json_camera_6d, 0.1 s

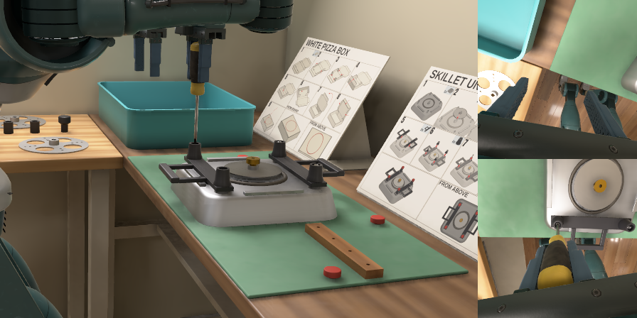R -79 -163 1412, -5 97 25, 57 24 -79, 29. L -206 -203 1639, -4 97 25, 49 24 -84, 80. Base. Camera 1241, 6 -97 -25
{"right": {"position": [-0.079, -0.163, 1.412], "rotation": [0.823, -0.102, 0.559, 0.566, 0.237, -0.790], "gripper": 0.029}, "left": {"position": [-0.206, -0.203, 1.639], "rotation": [0.873, -0.089, 0.480, 0.487, 0.240, -0.840], "gripper": 0.080}, "base": [0.000, 0.000, 0.000]}

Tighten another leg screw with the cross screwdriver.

{"right": {"position": [-0.079, -0.160, 1.412], "rotation": [0.882, -0.073, 0.466, 0.468, 0.255, -0.846], "gripper": 0.000}, "left": {"position": [-0.206, -0.203, 1.639], "rotation": [0.873, -0.089, 0.480, 0.487, 0.239, -0.840], "gripper": 0.080}, "base": [0.000, 0.000, 0.000]}
